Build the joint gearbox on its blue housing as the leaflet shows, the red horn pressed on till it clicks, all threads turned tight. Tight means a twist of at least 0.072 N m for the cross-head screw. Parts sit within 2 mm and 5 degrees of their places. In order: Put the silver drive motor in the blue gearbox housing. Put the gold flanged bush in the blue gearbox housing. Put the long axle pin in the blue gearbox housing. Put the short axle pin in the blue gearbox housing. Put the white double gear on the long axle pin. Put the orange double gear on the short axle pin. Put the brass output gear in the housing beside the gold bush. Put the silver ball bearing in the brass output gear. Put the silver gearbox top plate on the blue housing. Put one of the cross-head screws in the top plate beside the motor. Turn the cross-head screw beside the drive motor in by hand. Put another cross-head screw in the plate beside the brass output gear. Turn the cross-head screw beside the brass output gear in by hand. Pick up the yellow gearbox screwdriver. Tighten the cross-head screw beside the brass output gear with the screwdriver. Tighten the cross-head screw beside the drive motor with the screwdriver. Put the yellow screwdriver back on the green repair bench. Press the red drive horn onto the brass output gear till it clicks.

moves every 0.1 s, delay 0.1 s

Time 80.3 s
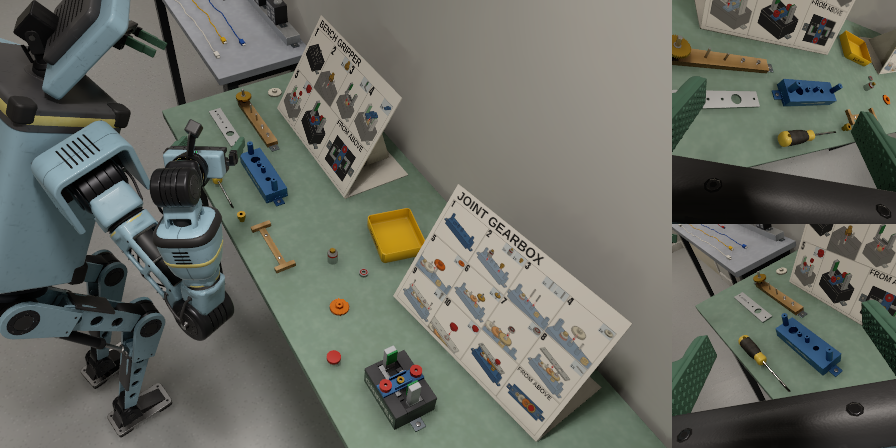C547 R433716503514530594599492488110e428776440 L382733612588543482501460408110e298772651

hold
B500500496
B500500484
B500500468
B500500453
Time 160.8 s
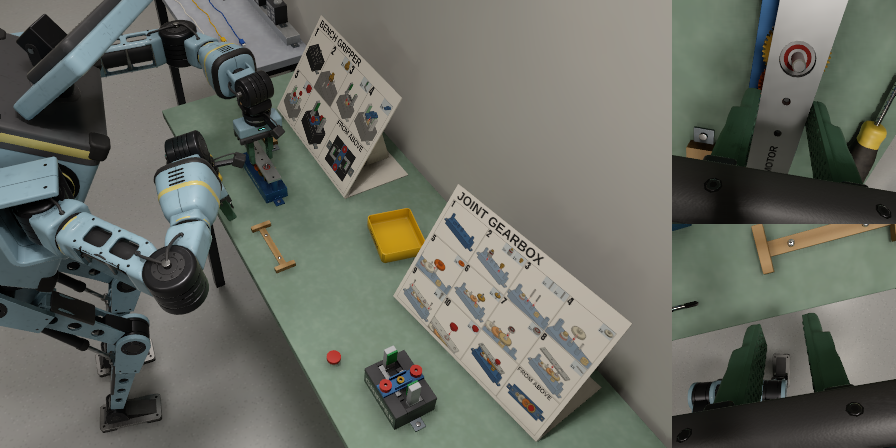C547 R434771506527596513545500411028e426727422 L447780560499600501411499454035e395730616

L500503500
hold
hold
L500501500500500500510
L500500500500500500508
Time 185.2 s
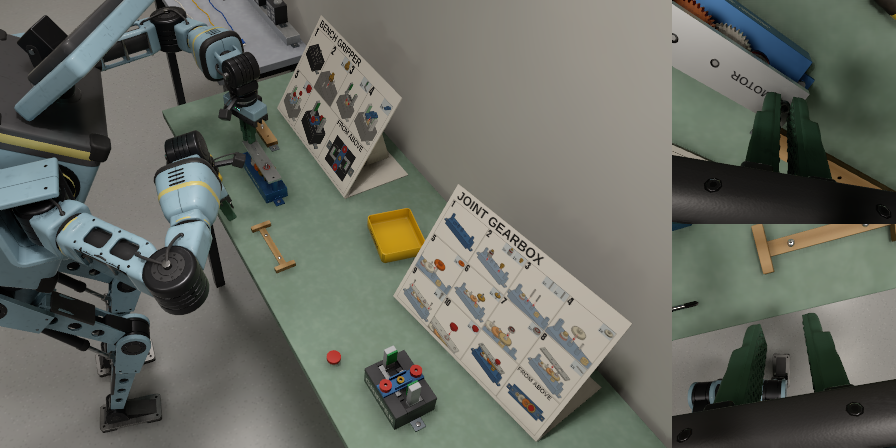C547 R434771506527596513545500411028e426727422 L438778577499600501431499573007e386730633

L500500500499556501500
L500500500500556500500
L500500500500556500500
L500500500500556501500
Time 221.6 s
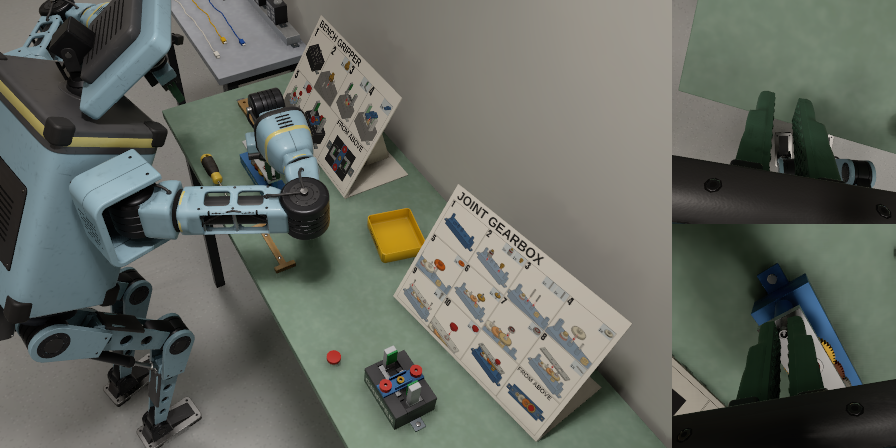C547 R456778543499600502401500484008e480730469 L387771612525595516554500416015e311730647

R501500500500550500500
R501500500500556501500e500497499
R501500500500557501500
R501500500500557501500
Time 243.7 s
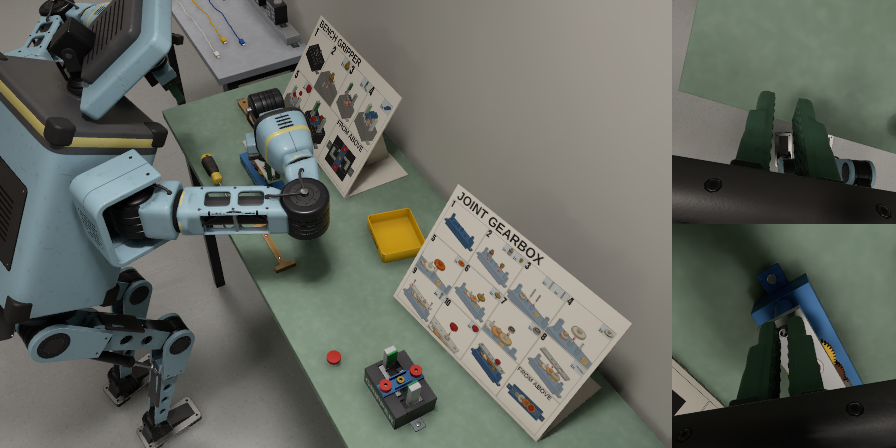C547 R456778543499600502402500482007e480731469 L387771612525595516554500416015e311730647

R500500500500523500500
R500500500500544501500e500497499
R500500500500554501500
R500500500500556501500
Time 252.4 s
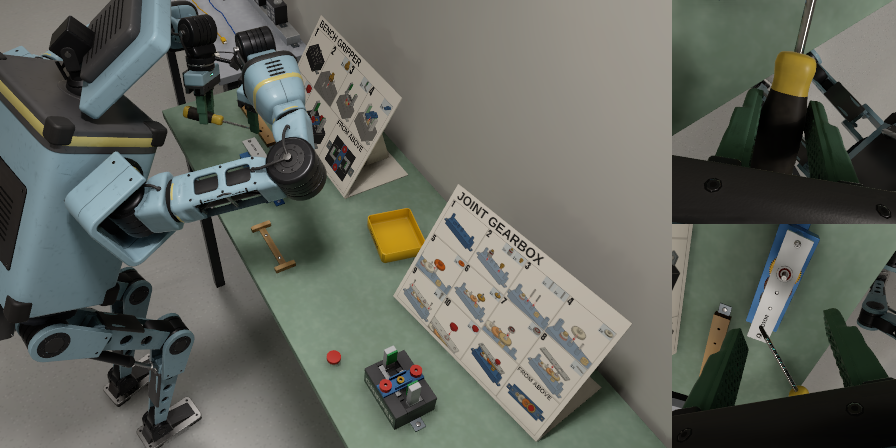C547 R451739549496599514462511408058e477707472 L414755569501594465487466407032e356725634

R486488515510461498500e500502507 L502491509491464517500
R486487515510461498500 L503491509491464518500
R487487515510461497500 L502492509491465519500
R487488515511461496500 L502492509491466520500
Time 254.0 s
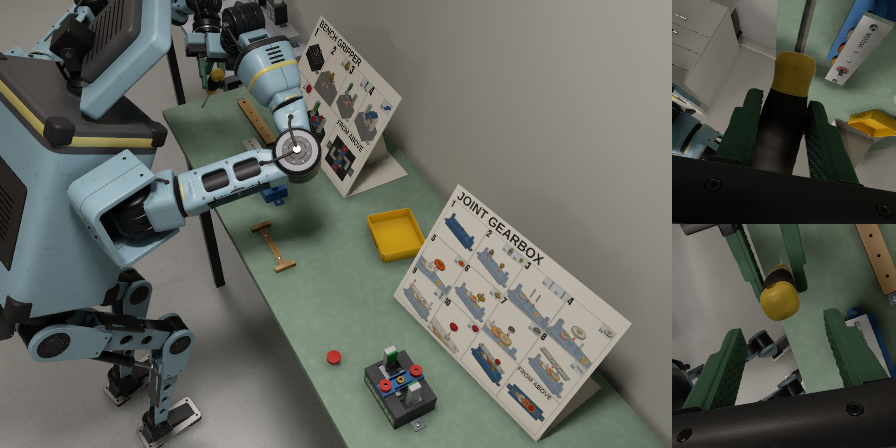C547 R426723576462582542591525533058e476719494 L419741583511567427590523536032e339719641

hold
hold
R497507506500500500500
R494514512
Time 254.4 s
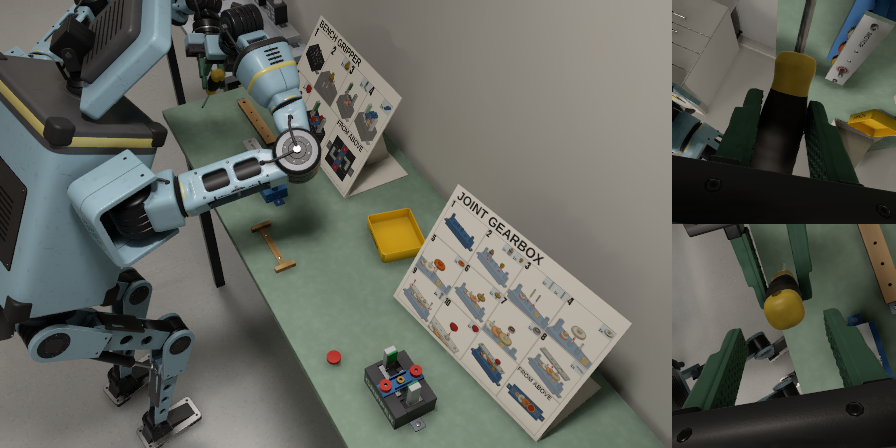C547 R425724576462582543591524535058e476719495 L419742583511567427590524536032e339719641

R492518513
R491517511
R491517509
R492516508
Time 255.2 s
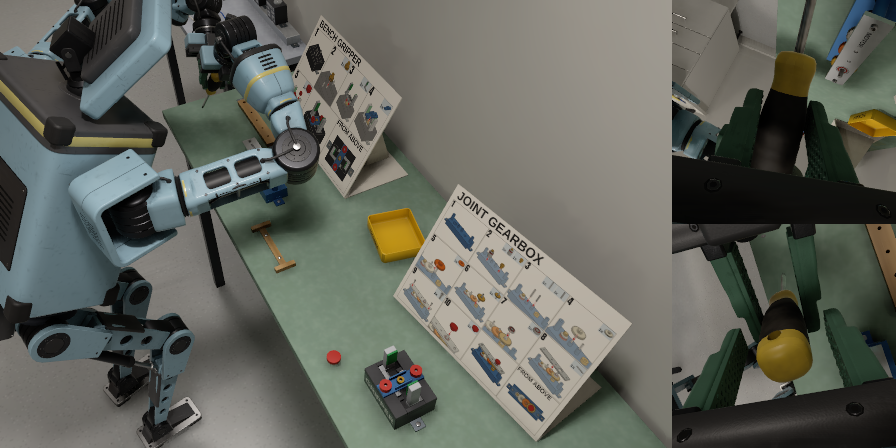C547 R420735584462582542590524535058e475724500 L419742583511567427590523536032e339719641

R500500500501499500460
R500500500500500500460
R500500500500501500460
R500500500500500500467
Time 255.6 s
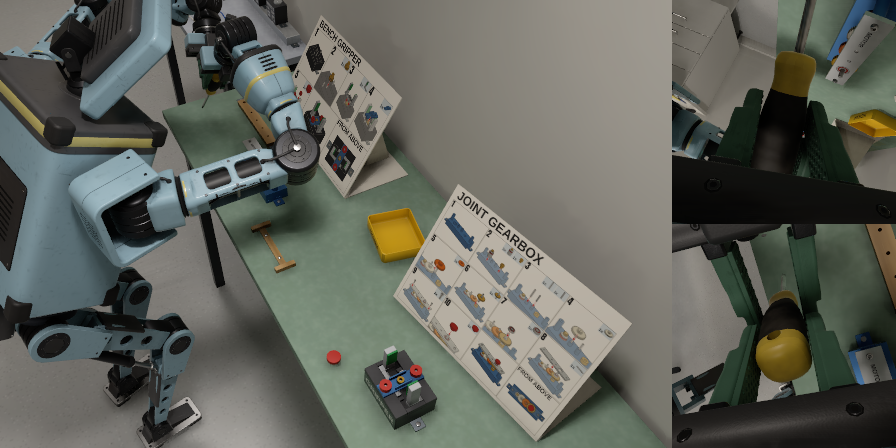C547 R420735584462582543590524536033e475725500 L418742583511567427591524535032e339719641

hold
hold
hold
L500500500500500500526
hold
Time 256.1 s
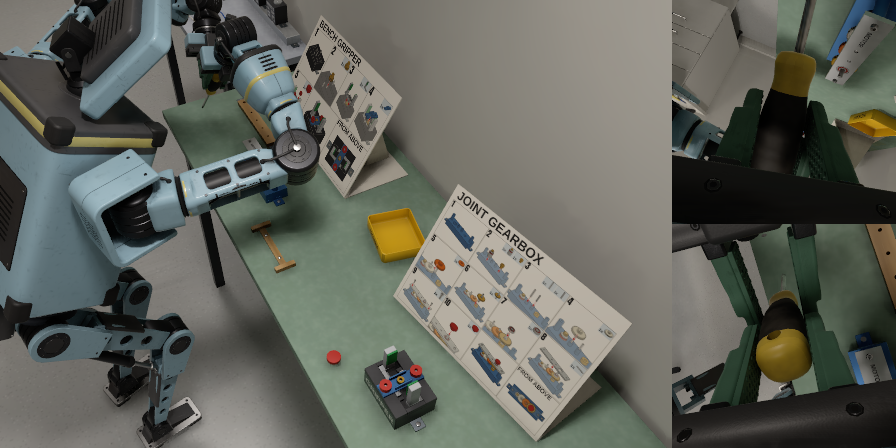C547 R420735584461582543590524536032e475725500 L419742583511567427590523535032e339719641

hold
hold
hold
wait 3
L498489512
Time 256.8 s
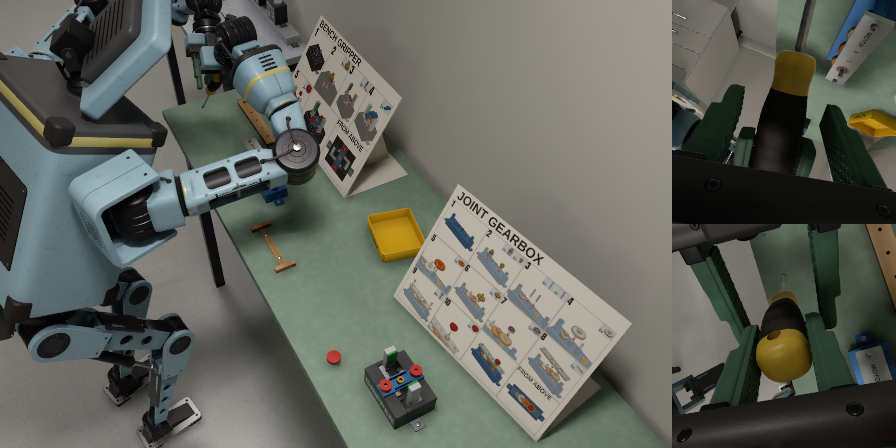C547 R420735584462582543590524536032e475725500 L419742583511567427590523536058e339719641

L497479525
L498475534
R501500498500498499500 L502477539
R510499487499487494500 L507480546500500501500
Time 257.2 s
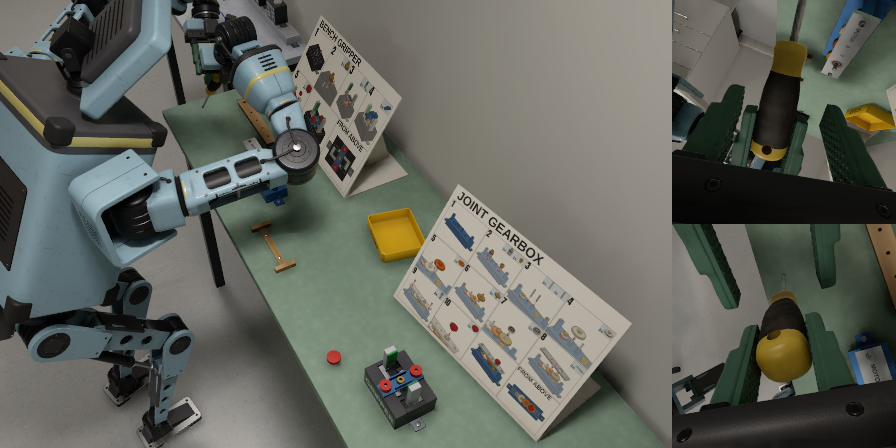C547 R420735584462582543590524536032e475725500 L418735592512567427590523536058e337716641

R519497475499475489500 L511486549
R524497469499468486500 L512489545
R525497468499466485500 L510492535
R526496468499465485500 L505495519
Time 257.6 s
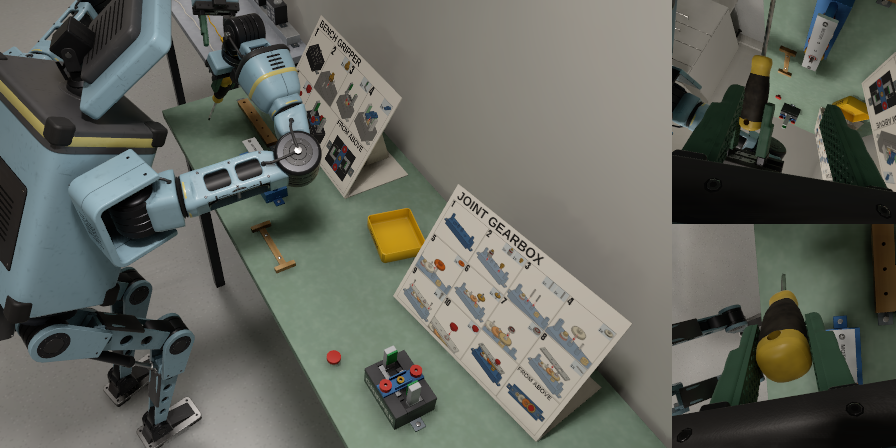C547 R427734575463588530577512562032e476724497 L422727612511567426590524536058e343713639

R526496468499465484500e503482485 L501499506
R527496468499465484500e502471477
R527496468499466485500e501467471
R528496469499466485500e499467469
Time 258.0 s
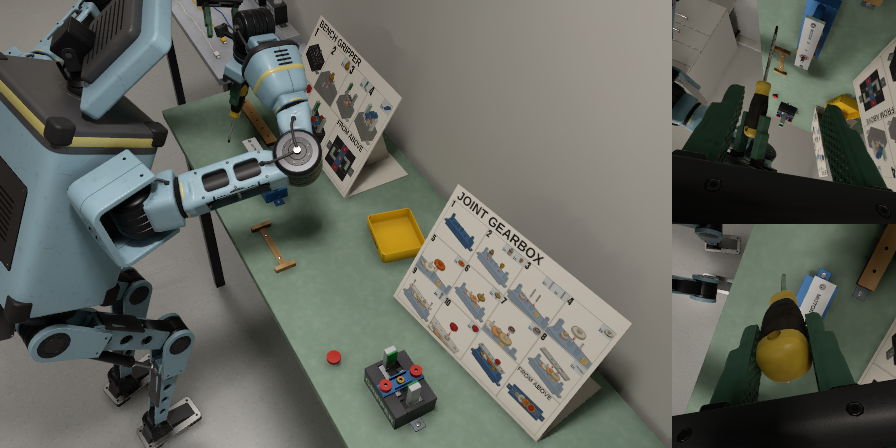C547 R438733561474596513538498593032e477717491 L423726617511567427590524536058e346713637

R528496470499466485500e496467470 L501500500
R527496471499467486500e496475472
R524496474499471487500e496481474
R514497485499482492500e497488483
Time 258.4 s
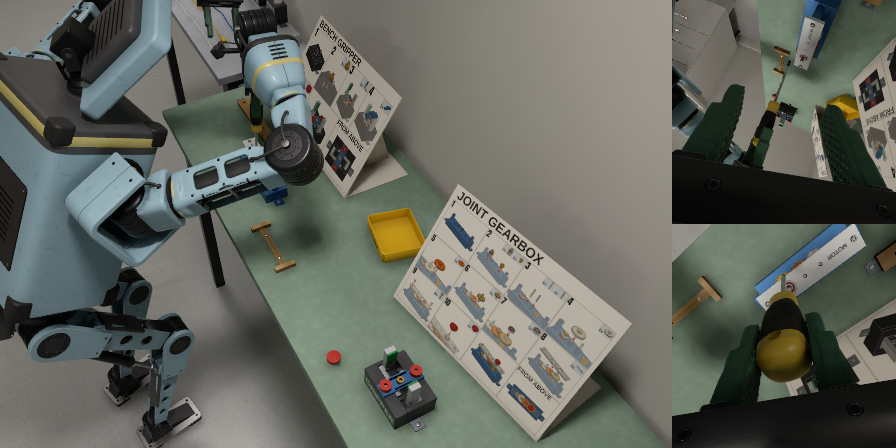C547 R450732549492600503488496599032e476704478 L423726617511567427590524536058e346712637

R505499495
hold
hold
R502505498
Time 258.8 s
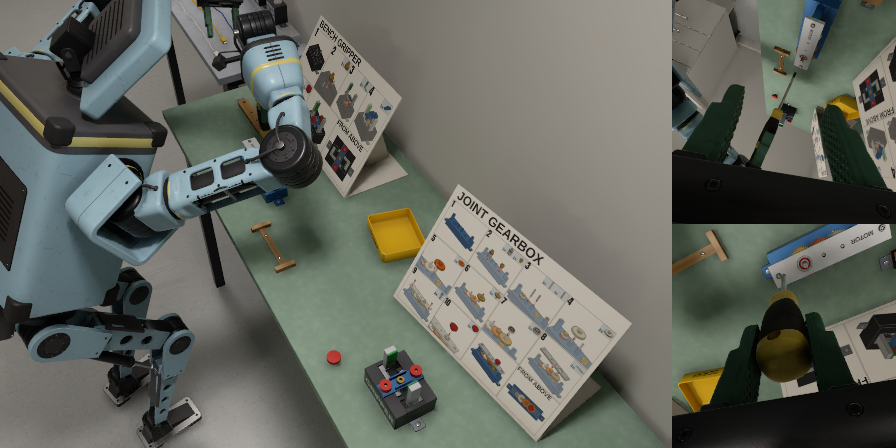C547 R454731545499600502472498596032e475701473 L423726617511567427590524536058e346712637

R505510495
R506511495
R504509497
R502507499
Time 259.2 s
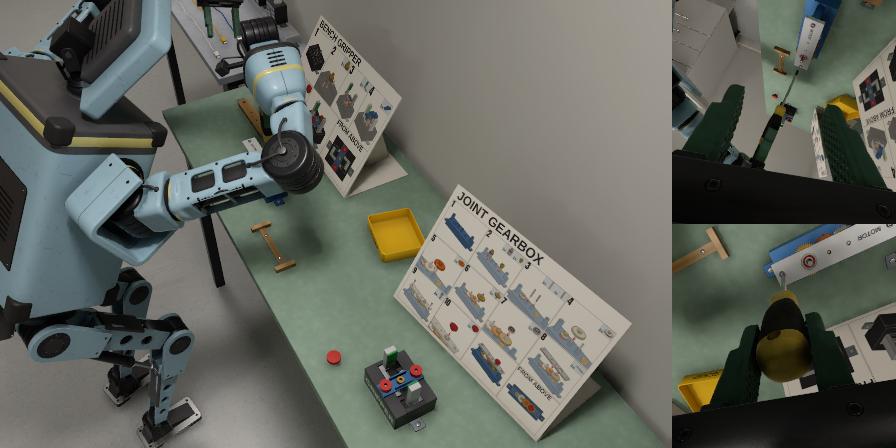C547 R455735543499600502472498596032e476703471 L423726617511567427590524536058e346712637

R501507500
R501506500
R501506500
hold
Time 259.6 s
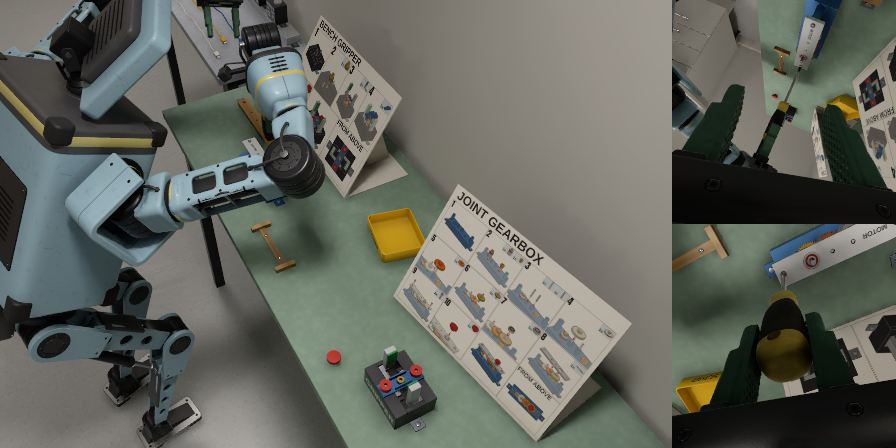C547 R456737543499600502472498596032e476705471 L423726617511567427590524536058e346712637

hold
hold
R500504500500523500500
R500504500500546500500e497492496
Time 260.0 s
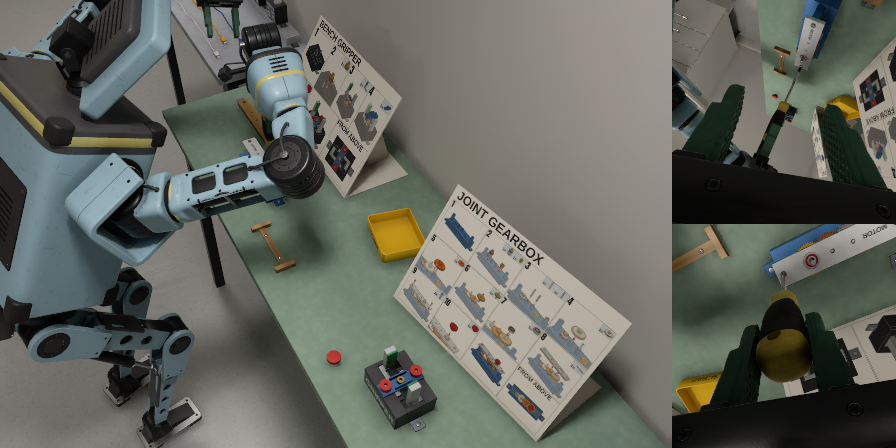C547 R456737543499600502476498597032e476705471 L423726617511567427590524536058e346712637

R500503500500556500500e496489495
R500503500500556501500
R500503500500556501500
R500503500500556501500e496490497
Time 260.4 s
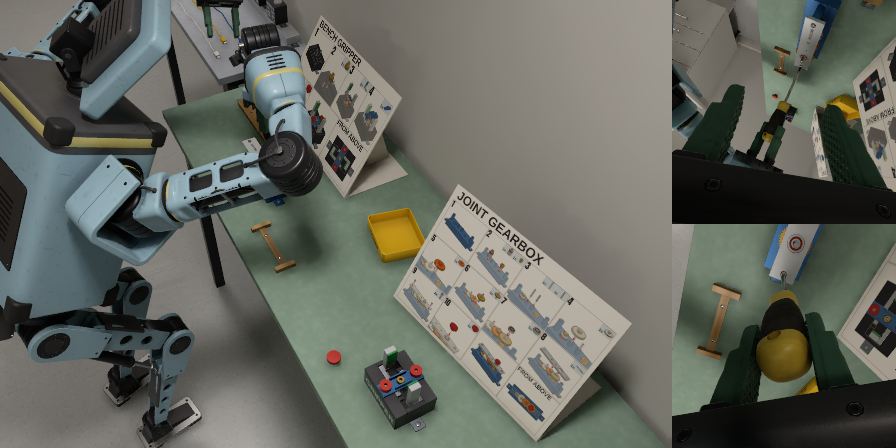C547 R456738543499600503553498585032e475701469 L423726617511567427590524536058e346713637

R500503500500557501500
R500503500500557501500
R500503500499556501500e496491497
R500502500499556501500
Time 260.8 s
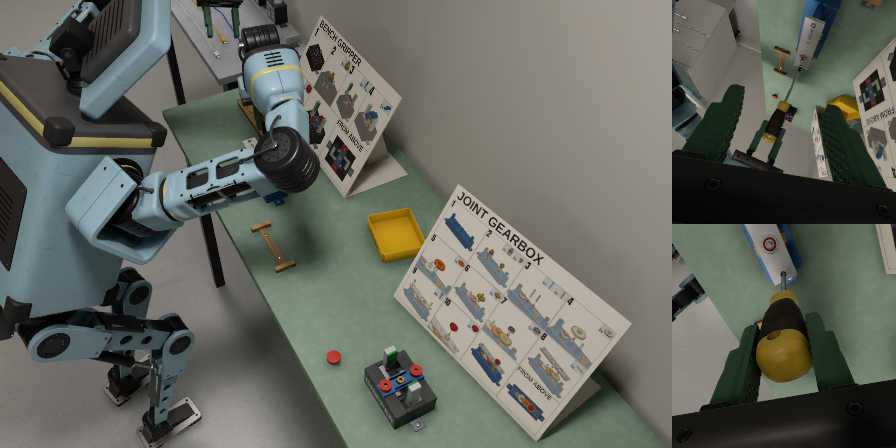C547 R456738543499600503598500517032e474698467 L423726617511567427590524536058e346712637

R499502500500557501500
R499502500500557501500e495490497 L500500500
R499502500500557501500
R500502501499556501500e494488498
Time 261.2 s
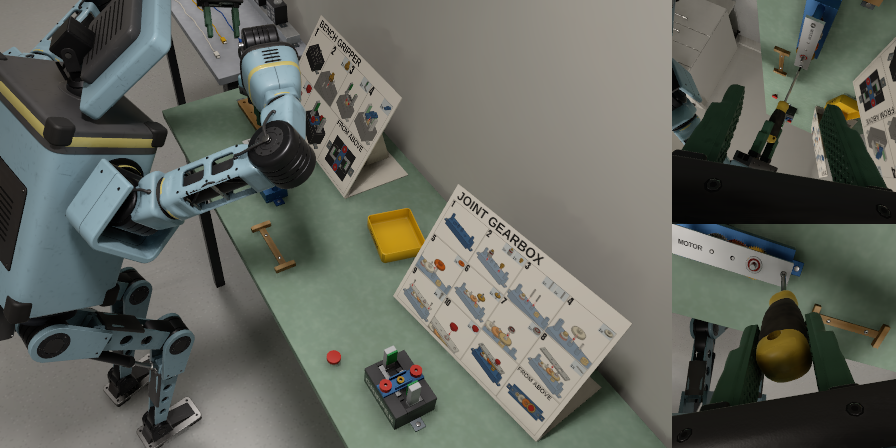C547 R456738542499600503579502439032e472693466 L423726617511567427590524536058e346712637

R500502501499556501500
R500502501500553501500
R500502500500534501500
hold
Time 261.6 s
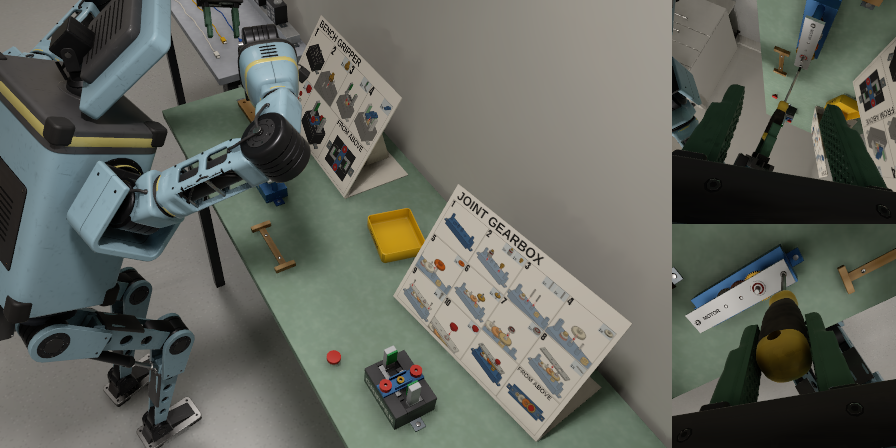C547 R456738543499600502514502401032e469689466 L423726617511567427590524536058e346712637

R500502500500503500500
R499502500500501500500e498497499
hold
R500502501
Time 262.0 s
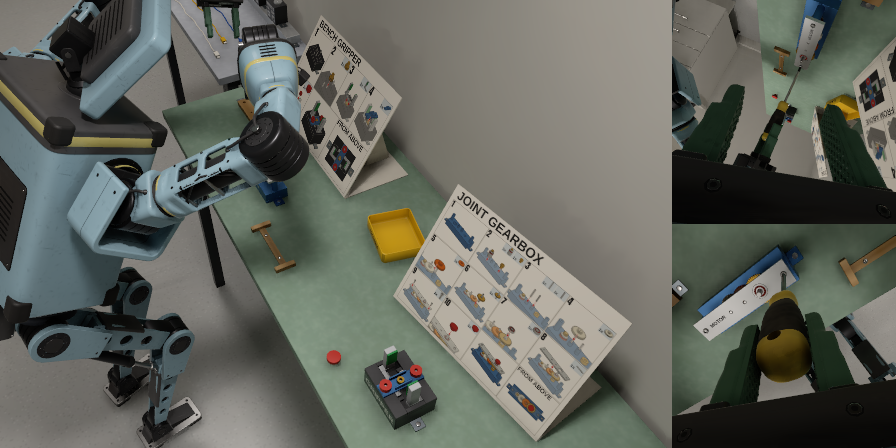C547 R456738543499600502509502400032e469688465 L423726617511567427590524536058e346713637

hold
R500502500500504500500
R500502500500522500500e501502499
R500502500500540501500
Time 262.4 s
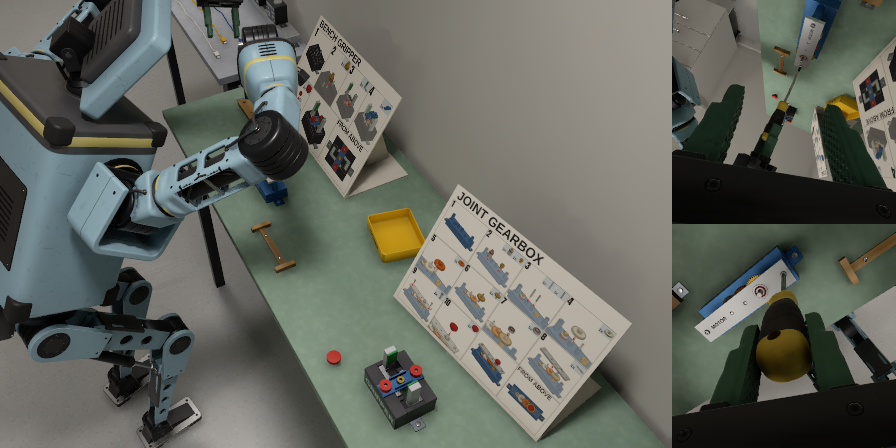C547 R456738543499600502503502400032e468687466 L423726617511567427590524536058e346712637

R500502501500532501500
R500502501500514500500
hold
hold
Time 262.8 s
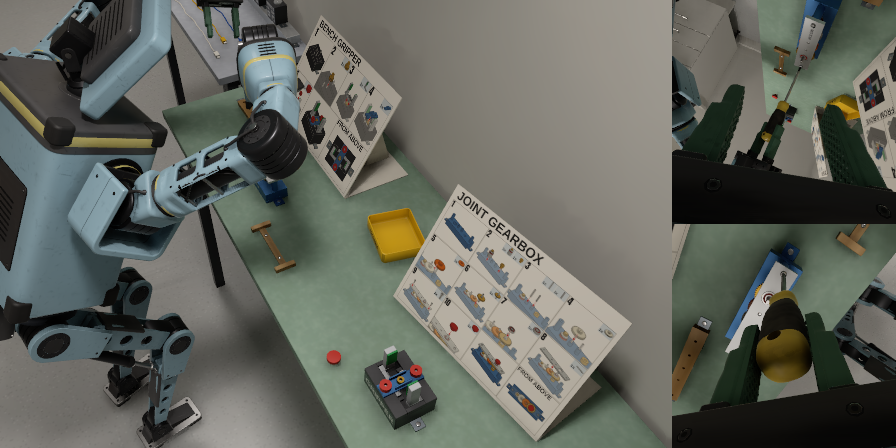C547 R456738543499600502469502405032e468687466 L423726617511567427590524536058e346713637

R500502501501488500500e510517502
R500500501501477500500e515526504
R501493500501481501500
R500485501501490501500
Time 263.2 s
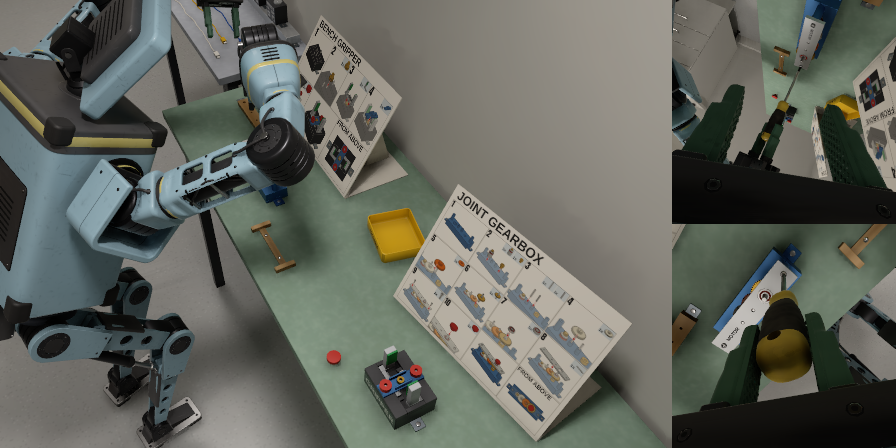C547 R456738543499600502488502401032e471692467 L423726617511567427590524536058e346712637

R496478505501483499500
R492479510500470499500
R492489514500462499500
R493496515500458499500
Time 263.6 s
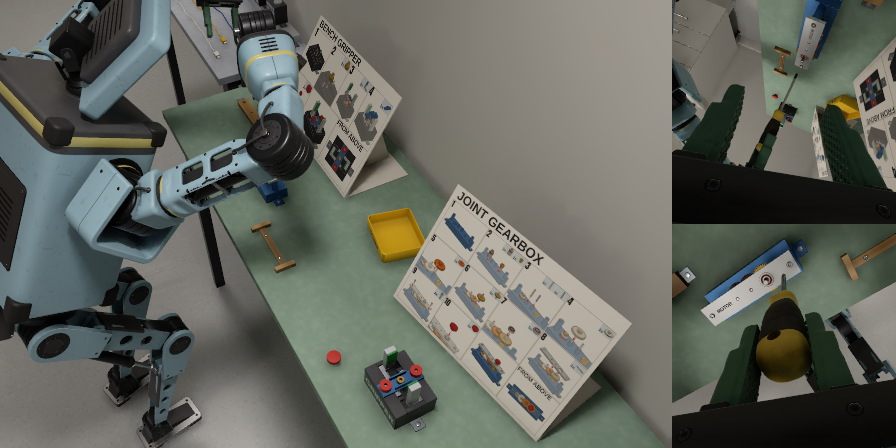C547 R454730545499600503521503402032e471692470 L423726617511567427590524536058e346712637

R493499514500457499500
R492499514500458500500
R492499514500458500500e500503517
R492500514500457499500e498500516
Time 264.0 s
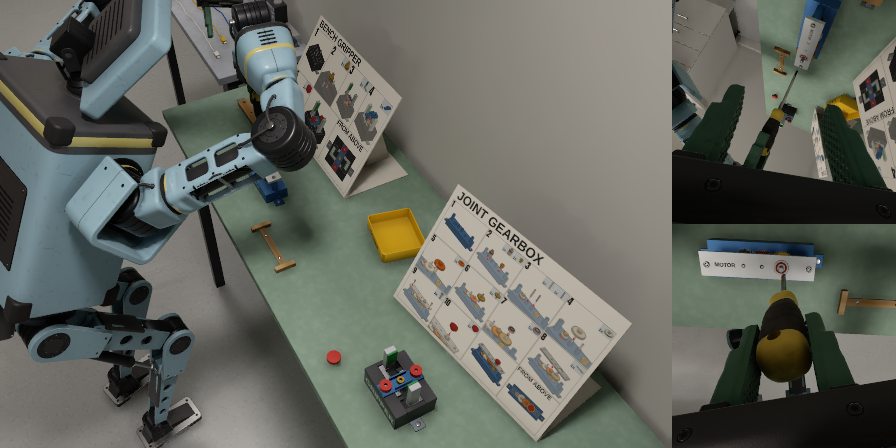C547 R451729552499600502575502433032e472694478 L423726617511567427590524536058e346712637

R492501515501457499500e498501516
R492501515501458499500e499504516
R492500514500458499500e499505517
R492500514500458500500e499506518
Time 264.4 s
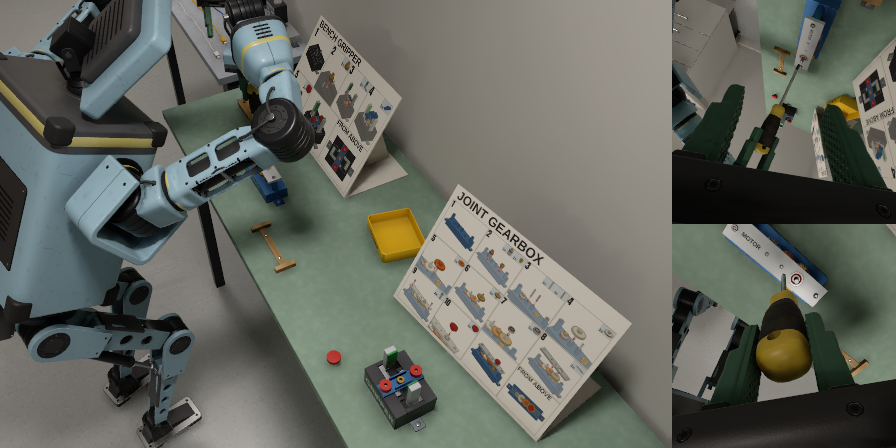C547 R447730558500600503600501491032e471695485 L423726617511567427590524536058e346712637

R492500514500458500500e498506518
R492501514500458499500e498507518
R492501514500458499500e497505517
R492500514500458499500e494496514
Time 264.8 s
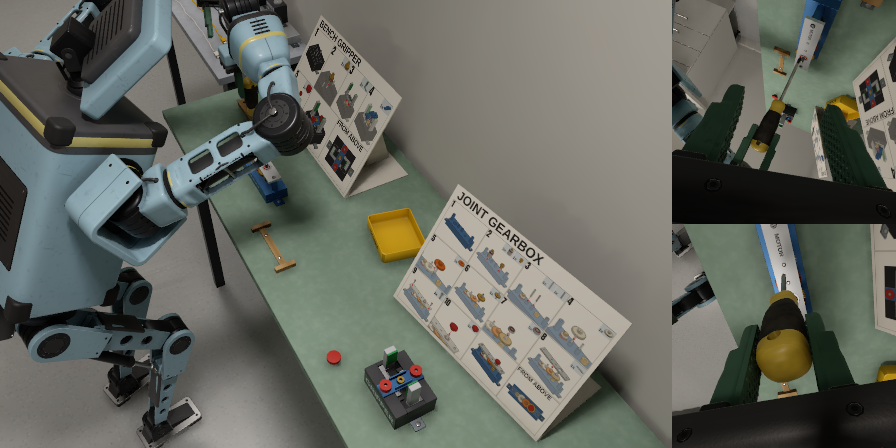C547 R444730564499600503586499551032e470698493 L423726617511567427590524536058e346713637

R492500514500457499500e493495513
R492500514500457499500e495502515
R492501514500458500500e495503516
R493500514500458500500e494500514
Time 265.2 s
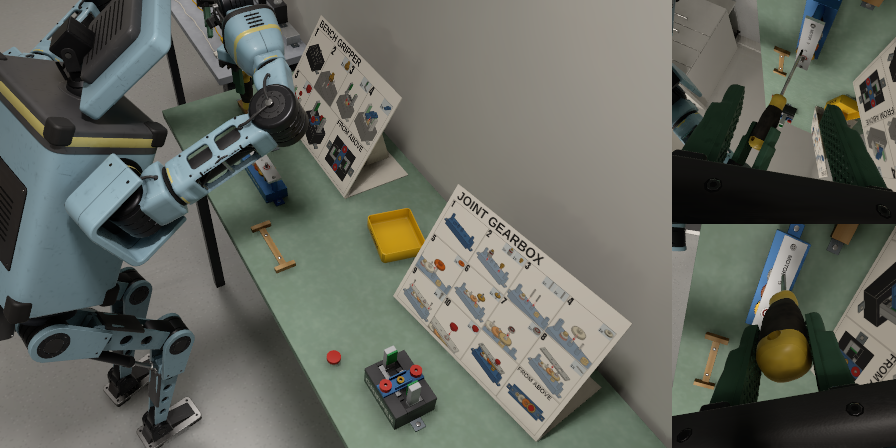C547 R440730570500600502539498592032e468697499 L423726617511567427590524536058e346713637

R493500514500457499500e493498513
R492500514500457499500e491495514
R492500514500458499500e492497513
R493500513500461499500
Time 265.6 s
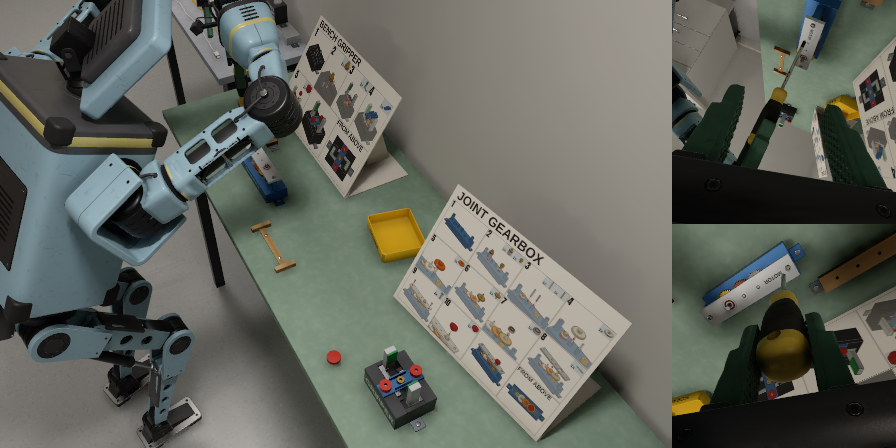C547 R437730576500600502476498597032e465697505 L423726617511567427590524536058e346712637

R495500508500476499500
R498500503500491500500
hold
hold
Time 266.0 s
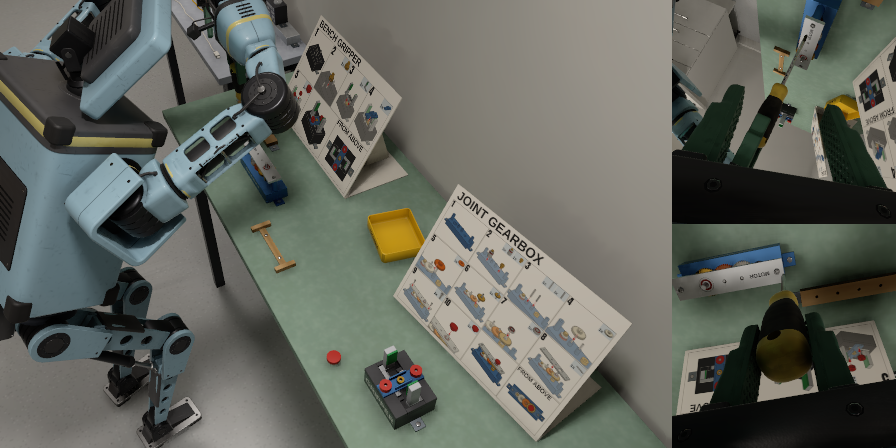C547 R435730579500600503449498586032e463697509 L423726617511567427590524536058e346712637

R502506497
R503512494
R504513495
R503509497
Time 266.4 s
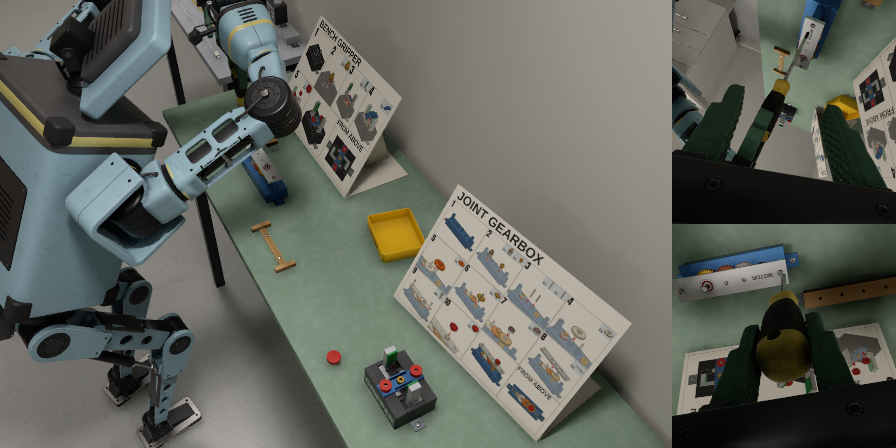C547 R436733577500600503449497586032e464699508 L423726617511567427590524536058e346712637

R502507498
R501507499
R501507500
R501505501
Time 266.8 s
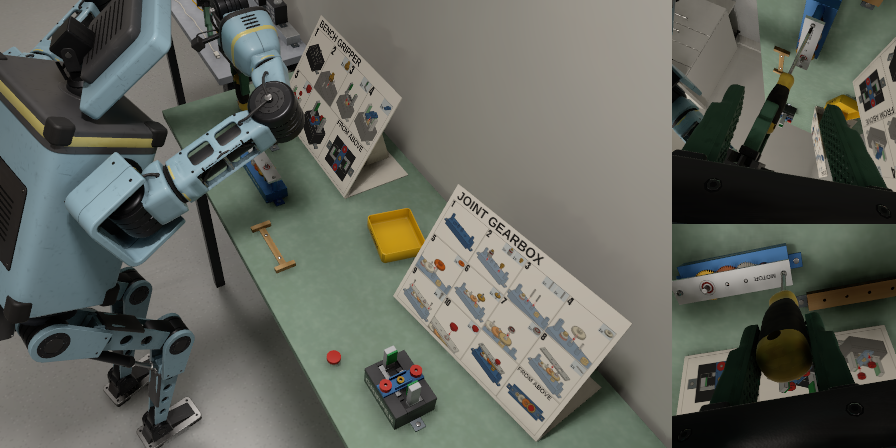C547 R437737577500600503449498586032e466701507 L423726617511567427590524536058e346712637

R501503500
R500502500
hold
hold
R500503500500523500500
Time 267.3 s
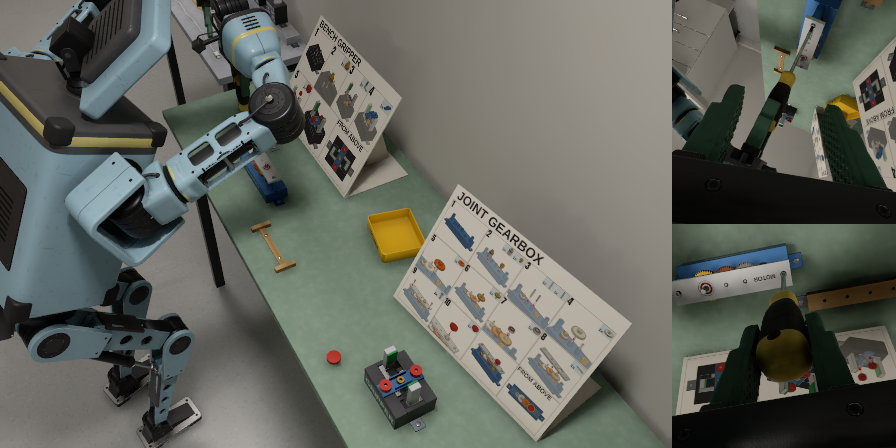C547 R437737577500600503449497586032e466702507 L423726617511567427590524536058e346712637

R501504500500546501500e498492497
R501504500500556501500e497488495
R501504500500556501500
R500504499500556501500
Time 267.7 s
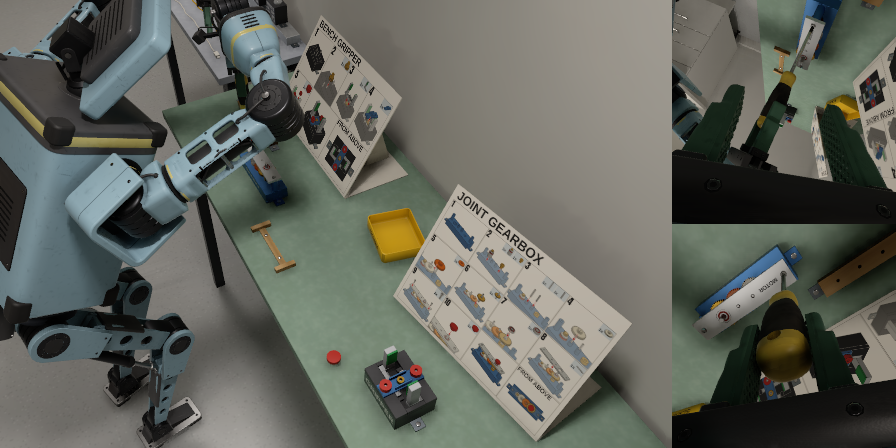C547 R437738577500600503500497600032e465698505 L423726617511567427590524536058e346713637

R500504499500557501500
R500504499500557501500
R500503499500556501500e495487496
R500503499500556501500
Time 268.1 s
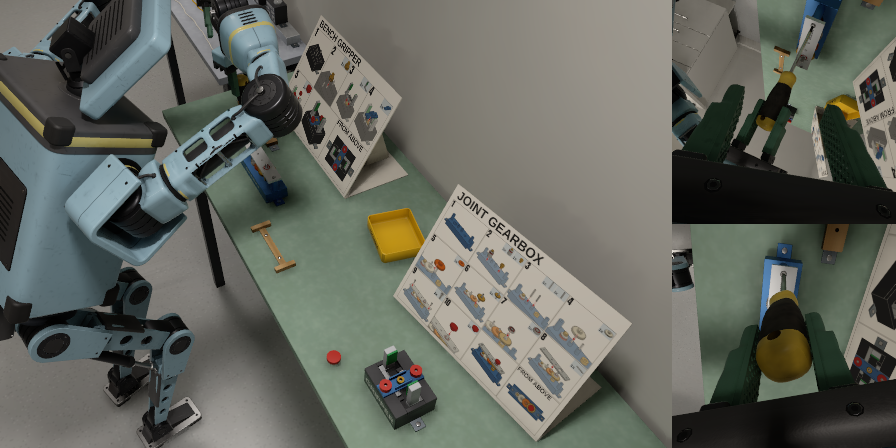C547 R437738577500600503574498567032e464695504 L423726617511567427590524536058e346713637

R500503499500557501500
R500503500500556501500
R500503500500556501500e492486498
R500503500500557501500
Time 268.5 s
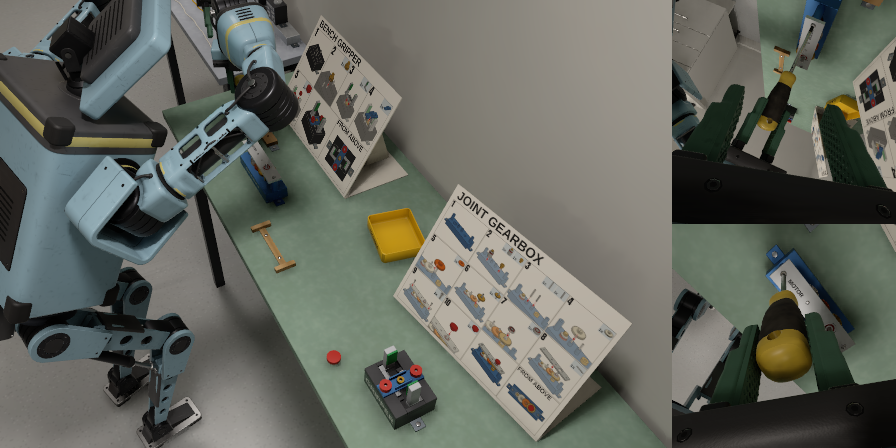C547 R437738577500600503600501492032e462689502 L423726617511567427590524536058e346713637

R499503500500557501500
R499503500500556501500e490485498
R500503500500552501500
R500503500500534501500
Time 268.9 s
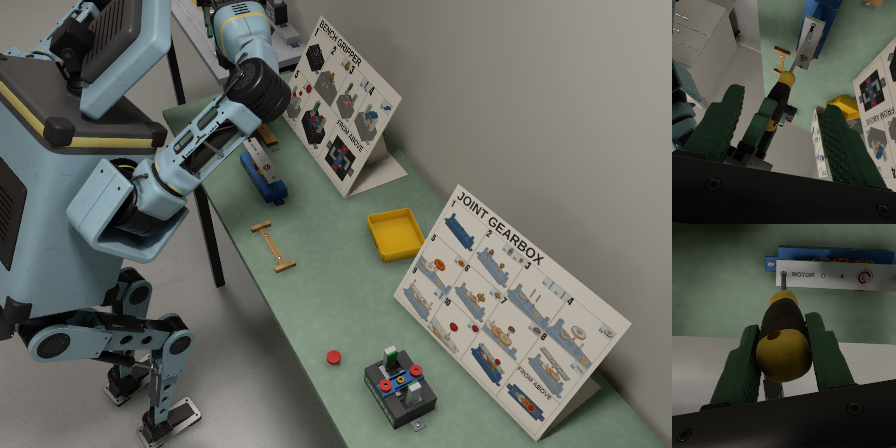C547 R437738577500600503561503421032e458683501 L423726617511567427590524536058e346713637

hold
R500503500499503500500
hold
hold
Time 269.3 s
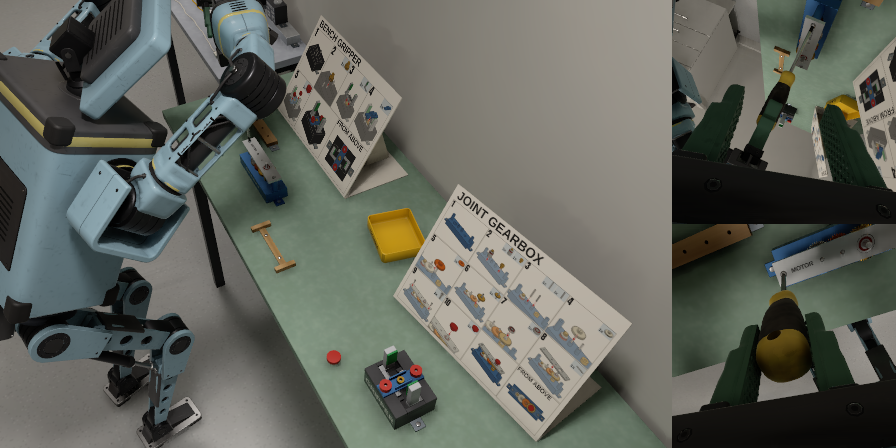C547 R437738577500600503535503407032e457681501 L423726617511567427590524536058e346713637

R500503500500514500500e505507502
R499503500500525500500e509513503
R500503500500520501500
hold
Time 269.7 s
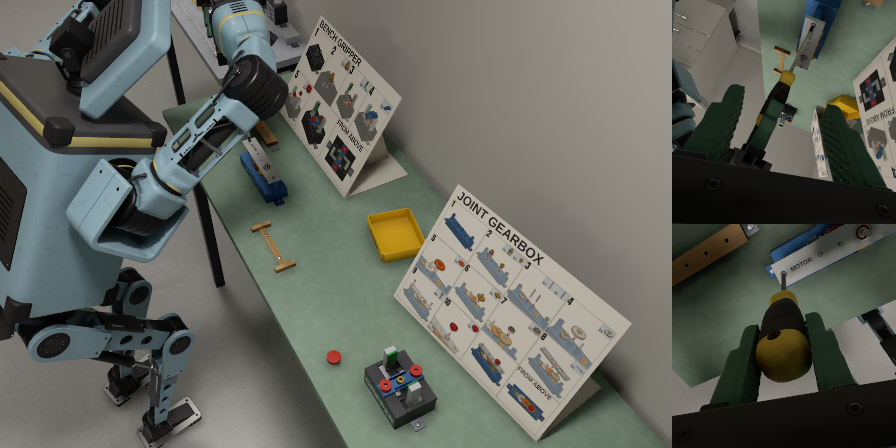C547 R437738577500600503518503402032e458683501 L423726617511567427590524536058e346712637

hold
hold
R500503500499488500500e508515504
R500501500499477500500
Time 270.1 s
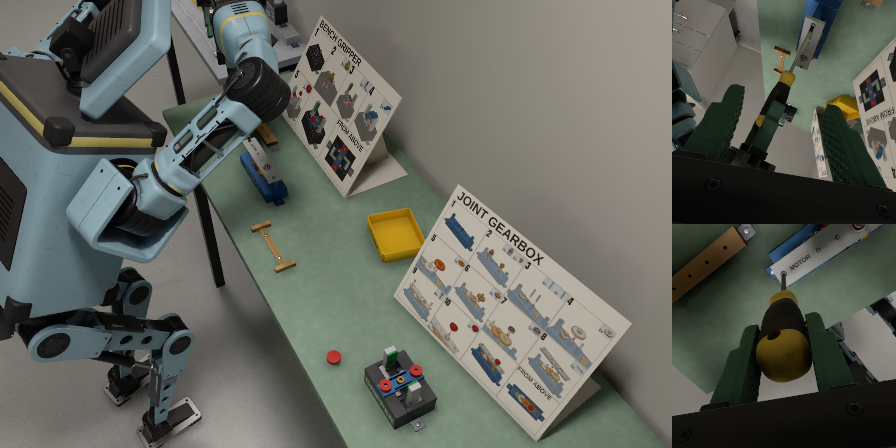C547 R437738577500600503512503401032e459684501 L423726617511567427590524536058e346712637

R500493500500481500500
R499486500501489500500
R494482502507482500500
R488490505513470499500
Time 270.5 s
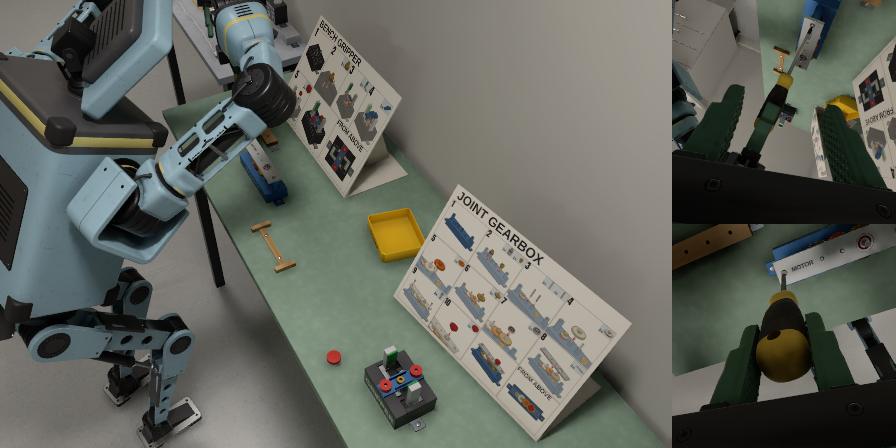C547 R437735577500600503536503407032e461687502 L423726617511567427590524536058e346713637

R487498507516463499500
R486502508517461500500
R485504508517460500500
R483504507517460500500 L499500498
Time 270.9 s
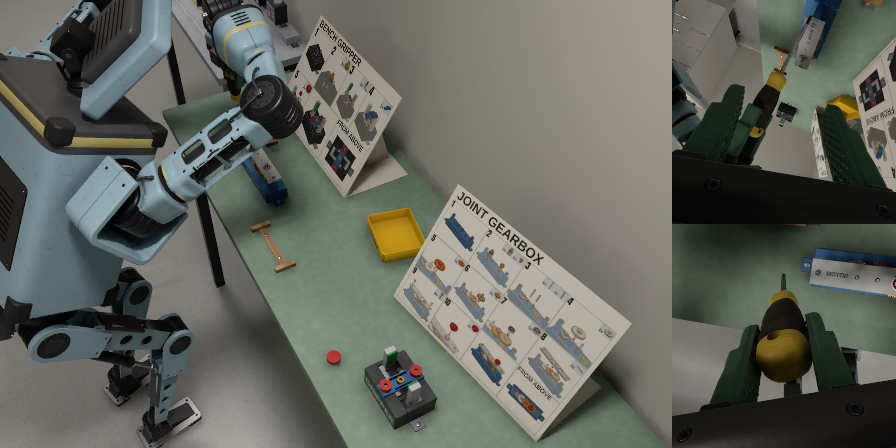C547 R431733579494597524576520439032e466692497 L423726617511567427590524536058e346713637

R483505506517460500500 L495501485
R483506505518460500500e513527493 L489503469
R482506504517460499500 L486507457
R483505503516463499500 L487510453
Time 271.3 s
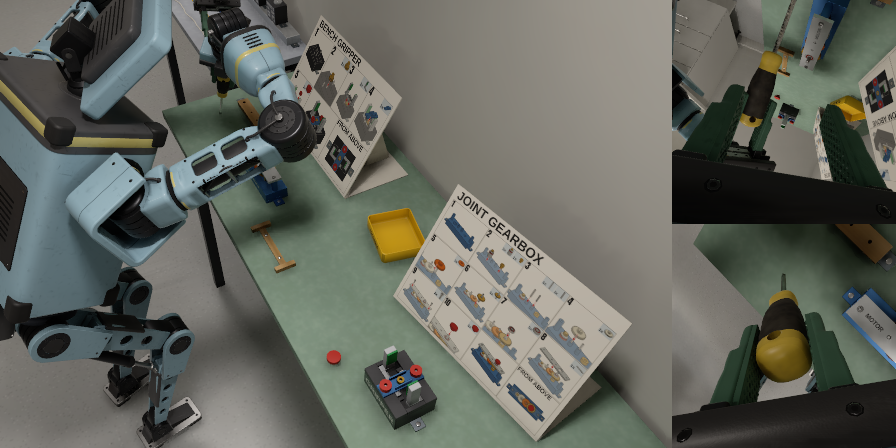C547 R424735582475588540596528498032e473704493 L421727610511567427590524536058e342713639

R490503502510477500500 L492514460
L497514471
L499509485
L500503495
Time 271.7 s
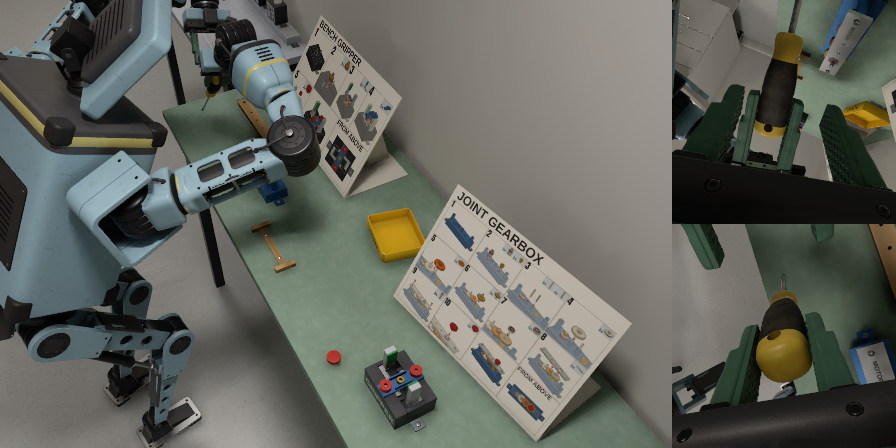C547 R420736583461582542590524536032e475712493 L417732593511567427590524536058e337716641

hold
hold
L501508492498500499500
L502515484496500499500
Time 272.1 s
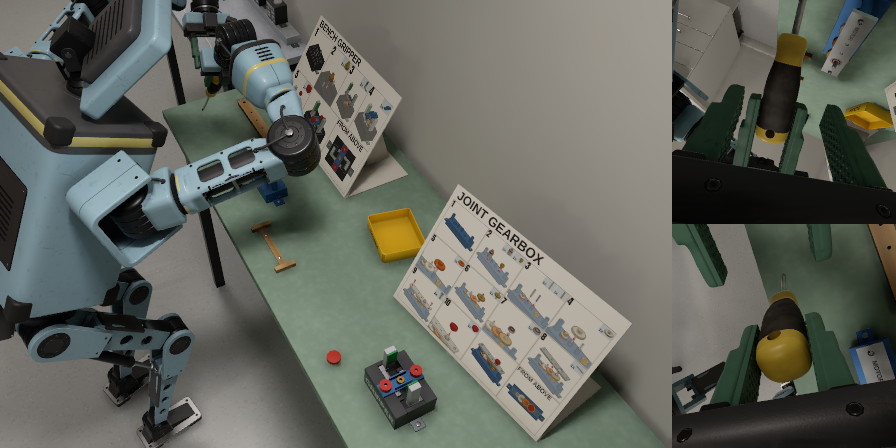C547 R420736583462582542590524535032e475712493 L417733592511567427590524536058e337716641

L502516482497500499500
R500500500 L502514484
L502513485
L502513486e503500499
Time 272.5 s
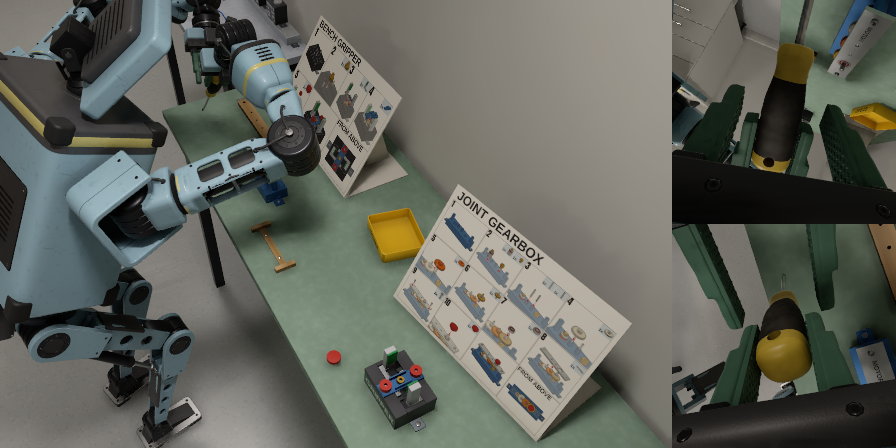C547 R420736583462582542590524535032e475711494 L418740585512564424591524535058e338720642

L501508491e500501500
hold
hold
hold
